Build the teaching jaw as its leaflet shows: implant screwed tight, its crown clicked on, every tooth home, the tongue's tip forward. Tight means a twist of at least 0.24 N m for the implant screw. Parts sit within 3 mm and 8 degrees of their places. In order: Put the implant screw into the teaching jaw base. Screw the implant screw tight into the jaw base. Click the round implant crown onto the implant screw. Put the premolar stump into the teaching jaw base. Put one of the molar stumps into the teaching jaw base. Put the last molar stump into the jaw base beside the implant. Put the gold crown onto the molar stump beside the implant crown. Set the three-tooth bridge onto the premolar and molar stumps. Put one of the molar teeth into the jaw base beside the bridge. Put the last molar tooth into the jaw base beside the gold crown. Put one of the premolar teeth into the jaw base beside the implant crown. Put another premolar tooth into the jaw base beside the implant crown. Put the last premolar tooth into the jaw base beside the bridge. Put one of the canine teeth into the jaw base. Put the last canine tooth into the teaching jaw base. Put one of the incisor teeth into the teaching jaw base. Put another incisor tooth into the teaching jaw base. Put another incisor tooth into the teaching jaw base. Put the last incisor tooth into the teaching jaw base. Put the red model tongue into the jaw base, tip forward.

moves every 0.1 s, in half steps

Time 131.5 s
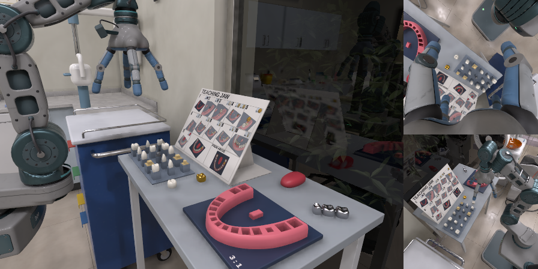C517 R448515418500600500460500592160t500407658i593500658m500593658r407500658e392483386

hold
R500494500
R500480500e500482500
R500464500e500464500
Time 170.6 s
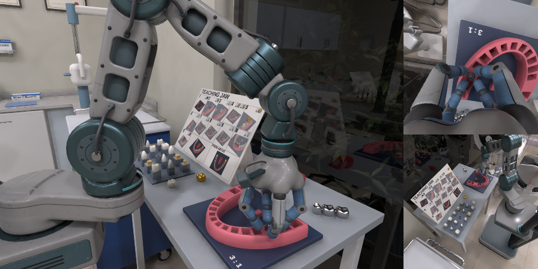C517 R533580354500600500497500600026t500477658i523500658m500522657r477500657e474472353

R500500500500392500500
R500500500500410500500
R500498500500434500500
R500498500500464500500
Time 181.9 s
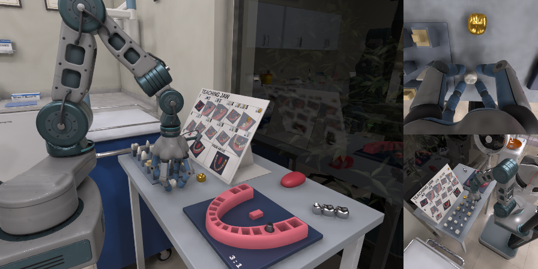C517 R473590419499600503475502403037t500473658i528500657m500528657r471500658e428471402

Rt500506500i495500500m500495500r505500500
Rt500506500i495500500m500495500r505500500
Rt500506500i495500500m500495500r505500500
Rt500506500i495500500m500495500r505500500
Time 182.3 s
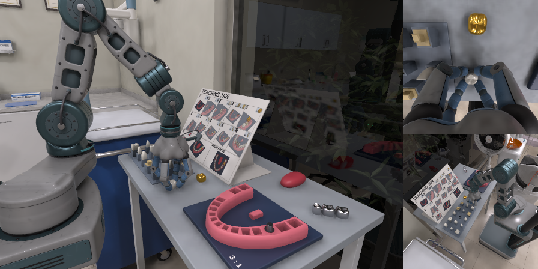C517 R473590419499600503475503403026t500479658i523500658m500524658r477500658e428471402

Rt500501499i495500500m500501500r505500500
Rt500504498i495500498m500495498r505500498
Rt500510494i487500493m500486493r513500493
Rt500515492i480500488m500478488r521500488
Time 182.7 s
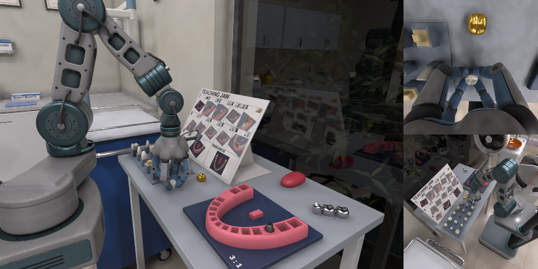C517 R473590419499600503475503403023t500481657i521500657m500523657r479500657e428471402

Rt500516492i478500488m500477488r523500488
Rr522500488
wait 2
R500480500
R502460496
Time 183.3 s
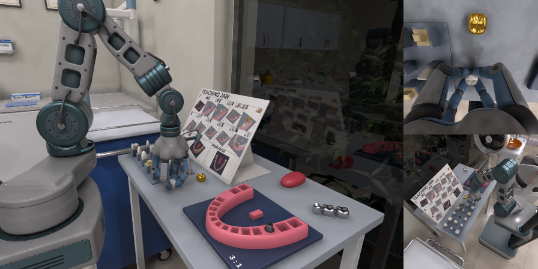C517 R473589419499600503475503403022t500481657i520500657m500523657r479500657e427471402

R515452482
R531458466
R556468445
R571480427
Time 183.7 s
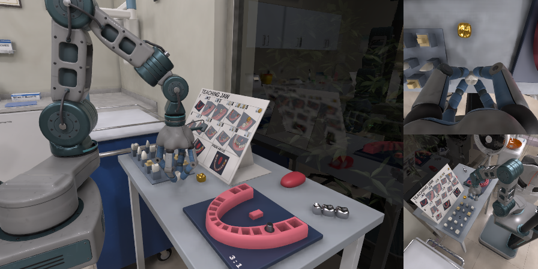C517 R479580412499600503475503403022t500481657i520500657m500523657r479500657e425469399

R582488411
R587490403
R591490401
R591490401
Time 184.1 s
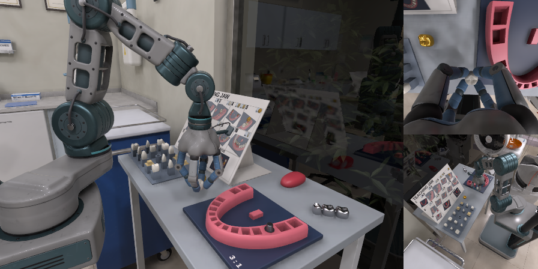C517 R497578393498600504475503403022t500481657i520500657m500523657r479500657e440470394

R592490403
R592490403
R591490401
R590490404
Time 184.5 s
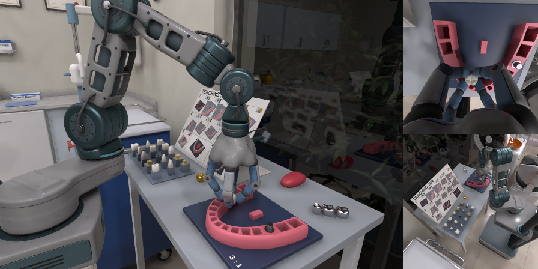C517 R516575372498600503475503403022t500481657i520500657m500523657r479500657e458473385

R580492415e569526456
R566494427t500514494i479501489r522501488
R546494448
R531496466
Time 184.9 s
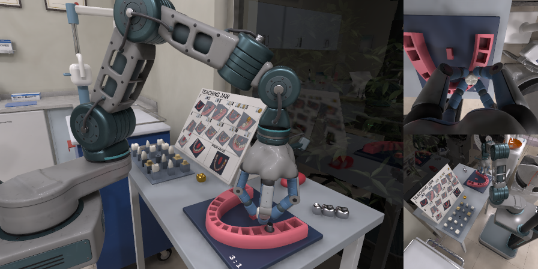C517 R531574356498600503475503403022t500481657i520500657m500523657r479500657e470478376

R516498484
hold
hold
hold
R500502500
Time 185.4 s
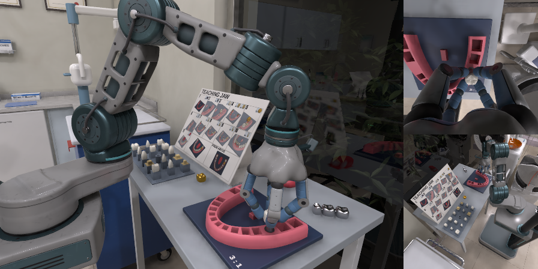C517 R533574354498600503475503403022t500481657i520500657m500523657r479500657e472479375

R500506500
R500510500
R501512502
R499512503
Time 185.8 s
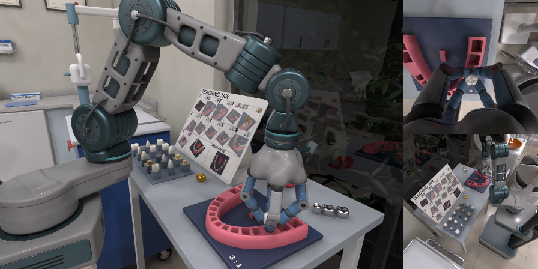C517 R533576354499600503475503403022t500481657i520500657m500523657r479500657e473479375

R498512501
R500512500t500514493i479501489m500477488r522501488
R500512500i479501489r522501488
R500512500i479501489r522501488
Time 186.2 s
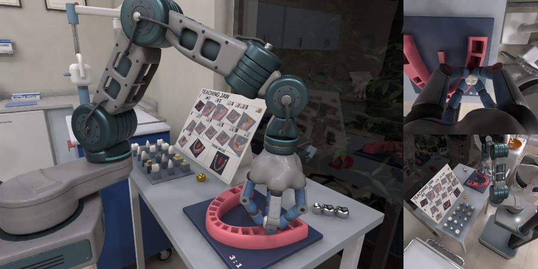C517 R533578354498600503475503403022t500481657i520500657m500522657r479500657e474480375

R500512500i479501489r522501488
R500510500i479501489r522501488
Ri479501489r522501488
Ri479501489r522501488
Ri479501489r522501488
Ri479501489r522501488
Ri479502489r522502488
R499502498i479502489r522502488
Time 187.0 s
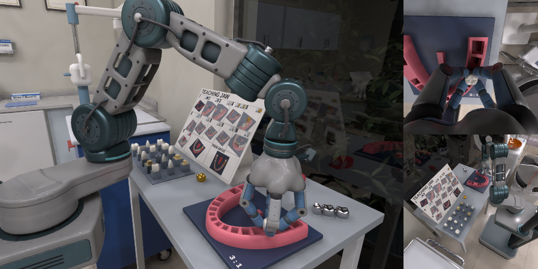C517 R533579355499600503475503403022t500481657i520500657m500522657r479500657e474480375

R499498498i479502489r522502488
R499496498i479502489r522502488
Ri479502489r522502488
Ri479502489r522502488
Ri479502489r522502488
Ri479502488r522502487
Ri479502488r522502487
Ri479502489r522502488
Ri479502489r522502488
Ri479502489r522502488
Rt500495499i504500500m500504500r496500500
Rt500491502m500507502
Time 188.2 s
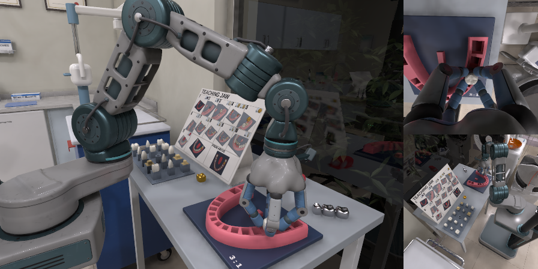C517 R533579354499600503475503403026t500479657i522500657m500524657r478500657e474480374

Rt500484505m500509503
R500498500t500484505i504500500m500509503r496500500
Rt500484504i504500500m500509503r496500500
Rt500483502m500510502
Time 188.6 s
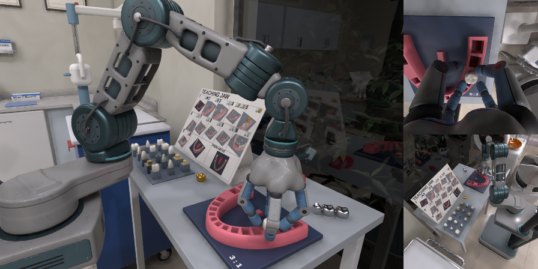C517 R533579354499600503475503403056t500459663i527500657m500534660r473500657e474480374

Rt500483502m500510502
Rt500483501m500510502
Rt500483500m500510502
Rt500483499m500510501
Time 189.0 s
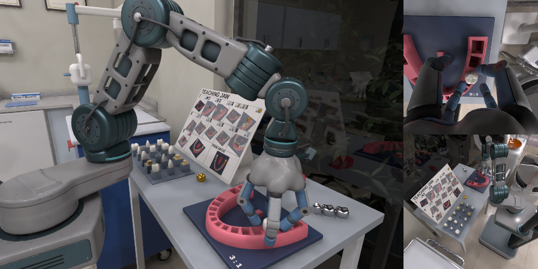C517 R533579354499600503475503403090t500437664i528500657m500546663r472500657e474480375

Rt500483498m500510501
Rt500483497m500510501
Rt500483496m500510500
Rt500469488m500518499
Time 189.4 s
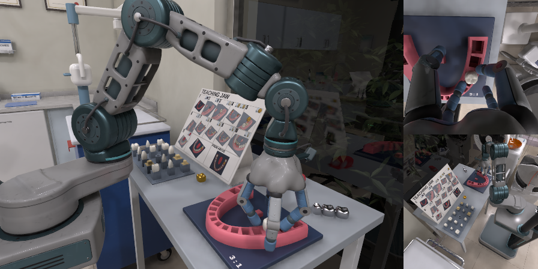C517 R533579354499600503475503403124t500415660i528500657m500558663r472500657e474480375

R500490500t500469486m500518498
R498478501500498500500t500471483m500518497
R493466511500496500500t500477483m500518496
R485464527500492500500m500518495
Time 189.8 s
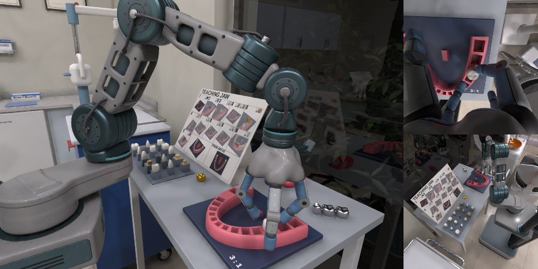C517 R532574356499600503477503403160t500378640i528500657m500580660r472500657e472479375

R474474547500488500500m500518494
R463488563503484501500m500518494
R457496573503482501500m500517492
R454500580503480501500m500517492
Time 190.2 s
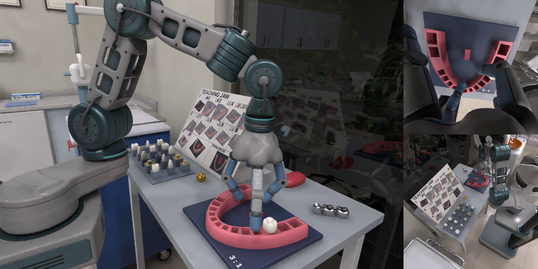C517 R524571370499600504488504401160t500374636i528500657m500601653r472500657e463475382

R453500583502480499500m500516491
R454502584502480499500m500516490
R451502584503480501500m500514490
R453502583503478501500m500511491
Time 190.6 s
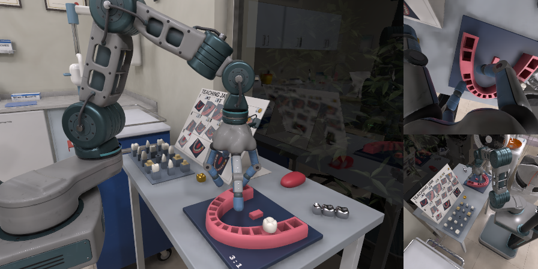C517 R514572387499600505503505400160t500374636i528500657m500619642r472500657e453472390

R453500583503478501500m500508493
R453500583503480501500m500506495
R453502583504480500500
R453502583504478500500
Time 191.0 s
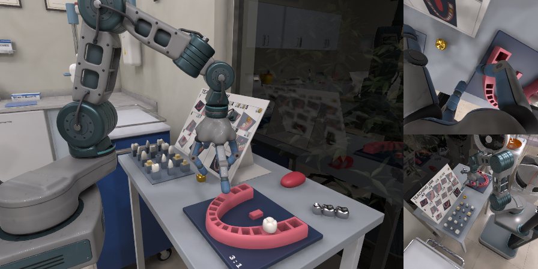C517 R504572405498600507519507402160t500374636i528500657m500625636r472500657e444471395

R453502583503478501500
R453502583503480501500
R453502583503480501500
R453500583503480501500
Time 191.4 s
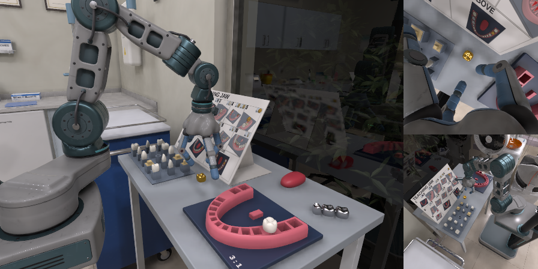C517 R494572422497600508533509406160t500374636i528500657m500626636r472500657e437470400

R453500583503480501500e475506524
R453502583503478501500
R457504573503480501500
R466504561504484500500
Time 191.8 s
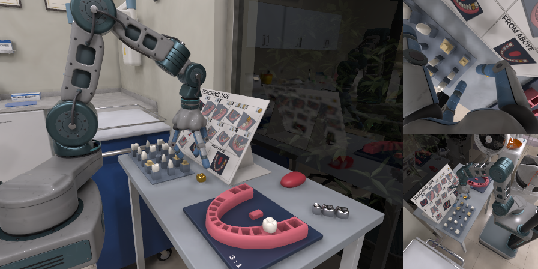C517 R485573439495599509547510412160t500374636i528500657m500626636r472500657e433471405

R475514545503490501500
R483526531503492501500
R491532517
R498534504
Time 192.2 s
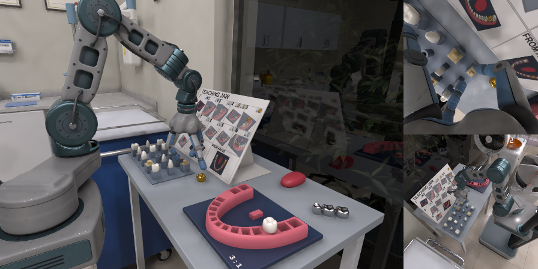C517 R482578445494599510551511415160t500374636i528500657m500626636r472500657e434473408

R500528500
R500520500
R500510500
hold
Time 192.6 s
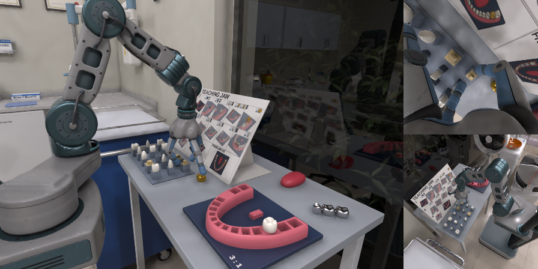C517 R482582445494599510551512415160t500374636i528500657m500626636r472500657e436474409

hold
Ri493500501r507500501
hold
Ri493500501r507500501
Ri493500501r507500501
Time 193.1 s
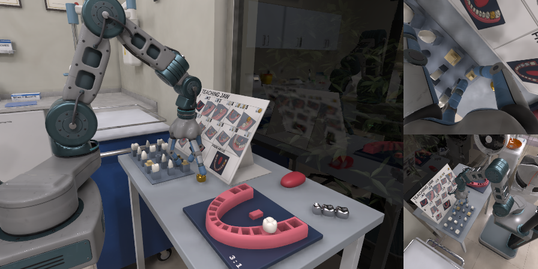C517 R482582445494599510551512415160t500374636i522500658m500626636r478500658e436473409

Ri492500500r508500500
Ri491500499r509500499
Ri489500497r511500497
Ri490500497r510500497
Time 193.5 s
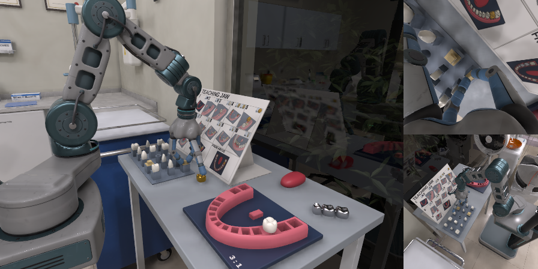C517 R482582445494599510551512415160t500374636i514500658m500626636r487500658e436473409

Ri487500494r511500495
Rr515500492
Ri488500494r516500491
hold
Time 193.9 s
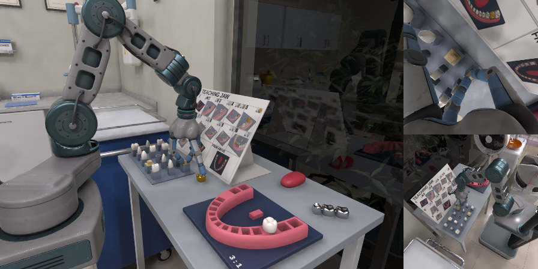C517 R482582445494599510551511415160t500374636i512500658m500626636r489500658e436473409

hold
R500486500r516500491
R500468500
R500448500
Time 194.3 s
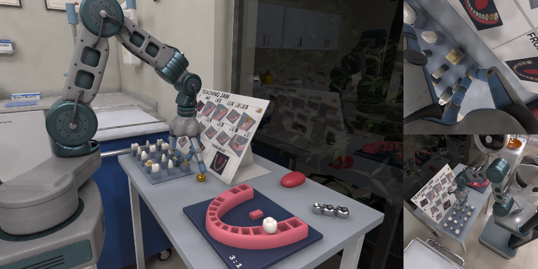C517 R482579445495599510551511414160t500374636i513500658m500626636r489500657e434473408

R502440496
R508444482498510501500
R516456460498522501500
R529474435500536500500
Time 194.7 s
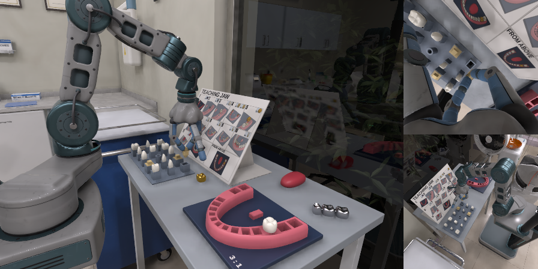C517 R483567441496599510544511411160t500374636i513500658m500626636r489500657e429470404

R538488413501546502500
R544496401501554502500
R548500391498558501500
R549502389498560501500
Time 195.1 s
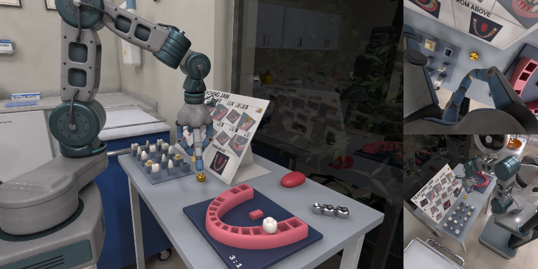C517 R492566421499599512508512401160t500374636i513500658m500626636r489500657e430469398

R550500390500562500500
R550500390500562500500
R548500391497560499500
R542502402497552499500
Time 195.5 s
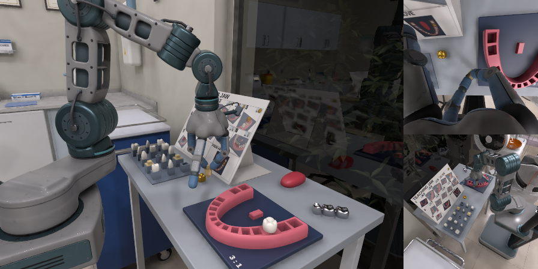C517 R503566397504599511464512407160t500374636i513500658m500626636r489500657e436469394

R535502417498544501500
R526500441500532500500
R517500462499522498500
R508500482
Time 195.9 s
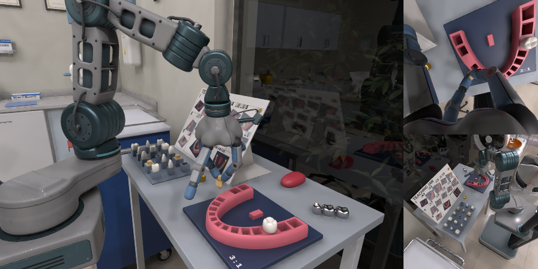C517 R509566384507599510442512419160t500374636i513500658m500626636r489500657e441470391

hold
hold
R500500500500500500500
hold
R500512500
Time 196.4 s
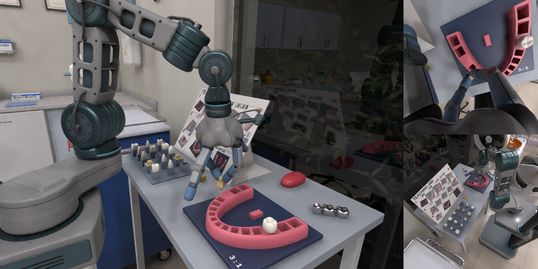C517 R509566383507599509441512420160t500374636i513500658m500626636r489500657e441470390

R501532502
R501546502
R500552500
R497546499
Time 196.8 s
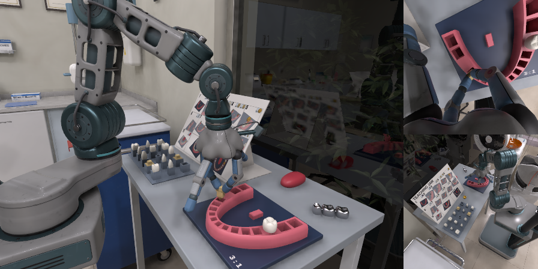C517 R509575383507599509441512420160t500374636i513500658m500626636r489500657e446471389

R500534500
R500522500
Re501506502
Rr507500496
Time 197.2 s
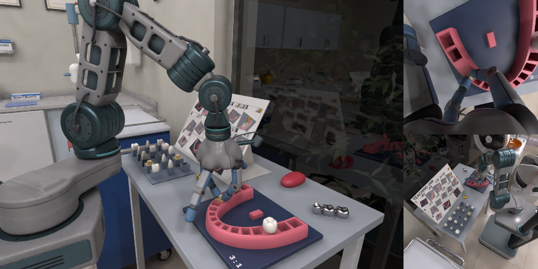C517 R509580383507599509441512420160t500374636i512500658m500626636r489500658e448472389

Ri490500495r512500493
Rr516500491
Ri507500500r497500499
Rr493500500
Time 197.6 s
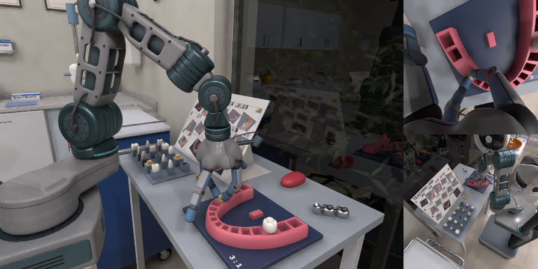C517 R509580383507599509441512420160t500374636i513500658m500626636r488500657e448472389

Ri507500500
Ri507500500r493500500
Ri508500500r493500500
Ri508500501r491500500
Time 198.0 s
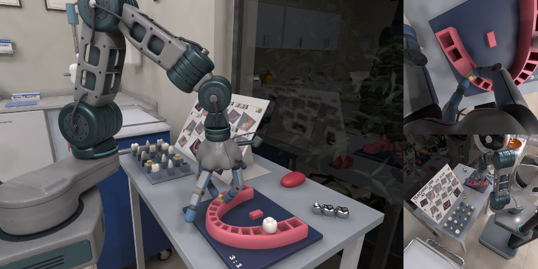C517 R509580383507599509441512420160t500374636i521500657m500626636r481500657e448472389

Ri503500501r495500501
Ri499500501r499500501
Ri498500500
Rr502500500
hold
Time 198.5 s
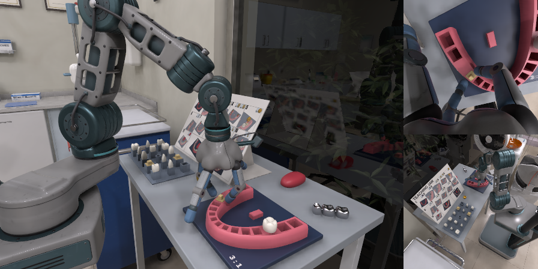C517 R509580383507599509441512420160t500374636i523500658m500626636r477500658e448472389

hold
R500488500
R499476503
R493466516498494501500
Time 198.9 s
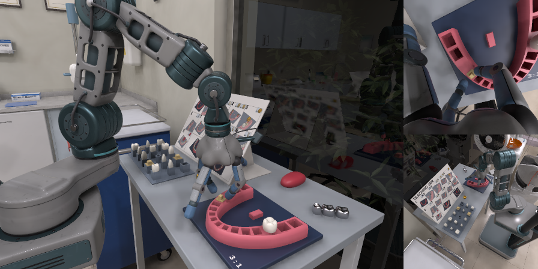C517 R509577384507599509441512420160t500374636i522500658m500626636r478500658e446471390

R484466532499484503500
R473474557498474501500
R465486576498466501500
R459496589498460501500
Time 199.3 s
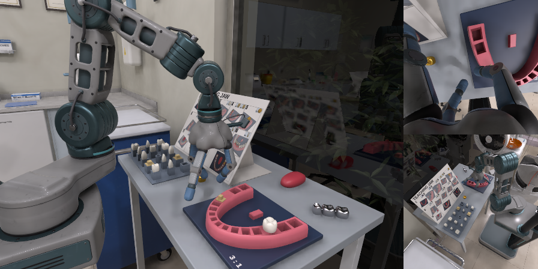C517 R503572397505600509459510409160t500374636i522500658m500626636r478500658e439470394

R457500594498458501500
R455502598497456502500
R455502598497456502500
R455502598498456501500
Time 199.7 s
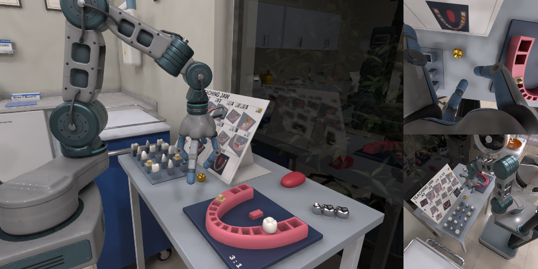C517 R493572417501600507489507401160t500374636i522500658m500626636r478500658e433470399

R454500596498456501500
R454500596498456501500
R455500598498456501500
R455502598497456499500e488508535
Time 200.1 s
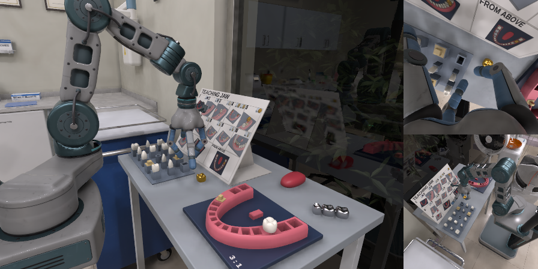C517 R484572437499600505521505402160t500374636i522500658m500626636r478500658e430471404

R456502595499456498500e487510538
R458502584499462498500
R467504570500468500500
R477516552500476500500
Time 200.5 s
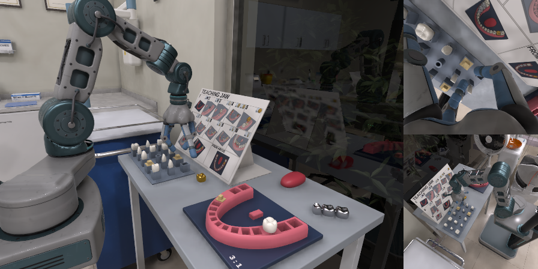C517 R476573454498600503547503412160t500374636i522500658m500626636r478500658e428473411

R485526534500484500500
R493532516
R498532504
R500526500
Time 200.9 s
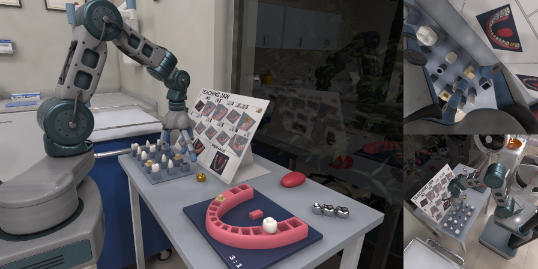C517 R474580457498600502551503414160t500374636i522500658m500626636r478500658e430475415

R500520500
hold
hold
hold
Ri493500500r507500500
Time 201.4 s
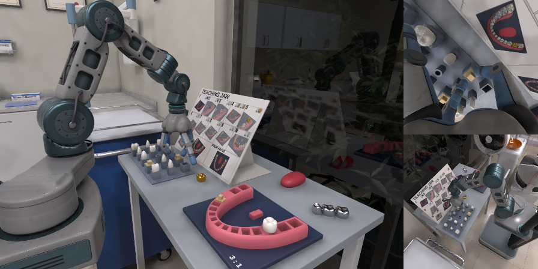C517 R474582457498600503551503414160t500374636i522500658m500626636r478500658e431475416

hold
Ri492500500r507500500
Ri490500498r509500498
Ri489500497r510500497
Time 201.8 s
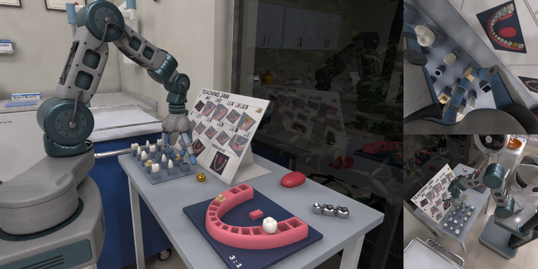C517 R474582457498600503551503414160t500374636i515500658m500626636r484500658e431475416

Ri488500496r510500497
Ri488500495r511500496
R500502500
hold
Rr511500495
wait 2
R500486500
